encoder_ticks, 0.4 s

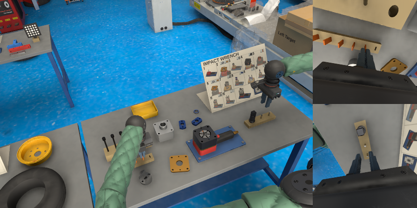R joints 78 60 -85 132 -99 90 -7, 564 -230 134, 0 0 -100, 98 -19 0, 24. L joints 65 67 -74 109 78 -86 30, 703 432 60, 0 0 -100, -19 -98 0, 3. Torso joints 661. Camera 3 675 1035, 66 -33 -67, -52 -85 -9
2940,2733,1077,3555,927,3069,1968,24,2787,2813,1203,3286,2939,1074,2386,3,661

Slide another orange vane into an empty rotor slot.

2942,2733,1077,3555,928,3070,1968,24,2814,2819,1192,3293,2954,1064,2389,0,659
